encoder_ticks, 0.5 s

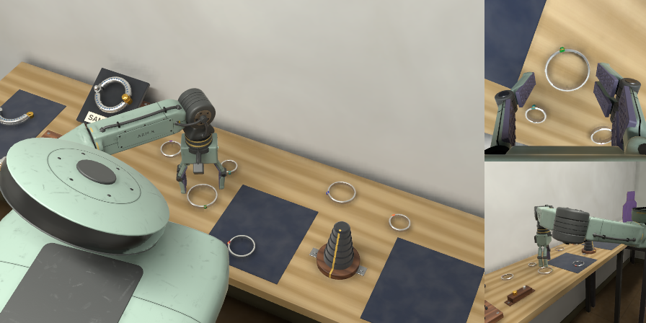R joints -64 104 86 109 -104 -89 -64, 685 68 880, 0 0 -100, -32 95 0, 80. Torso joints 618. Base. Camera -472 -446 2246, 66 23 -72, 31 -95 -2
1315,3229,3030,3293,860,1035,1322,80,618,0,0,2048

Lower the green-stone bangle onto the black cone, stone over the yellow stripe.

1316,3220,3051,3288,880,1054,1346,92,618,0,0,2048
